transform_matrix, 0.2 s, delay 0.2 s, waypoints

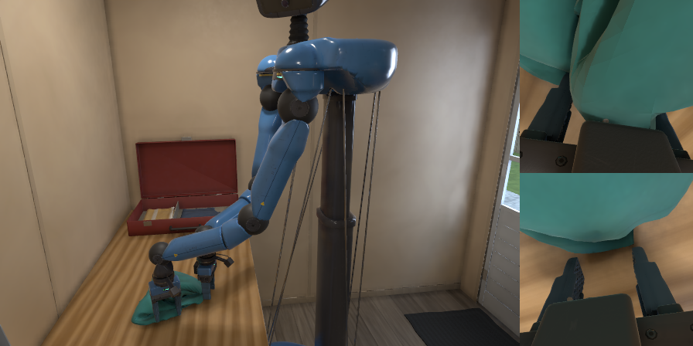R 371 55 26, 0 0 -100, -21 -98 0, 52. L 506 159 26, 0 0 -100, -95 -32 0, 61. Base. Camera 297 1166 785, -11 -96 -27, -99 12 -2
right matrix: 0.978 -0.207 -0.004 0.371 -0.207 -0.978 -0.003 0.055 -0.003 0.004 -1.000 0.026; gripper: 0.052
left matrix: 0.324 -0.946 -0.004 0.506 -0.946 -0.324 -0.002 0.159 0.001 0.005 -1.000 0.026; gripper: 0.061
base: 0.000 0.000 0.000

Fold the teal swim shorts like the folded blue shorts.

right matrix: 0.978 -0.207 -0.003 0.383 -0.207 -0.978 -0.002 0.053 -0.003 0.002 -1.000 0.021
left matrix: 0.323 -0.946 -0.002 0.507 -0.946 -0.323 -0.003 0.155 0.003 0.003 -1.000 0.017
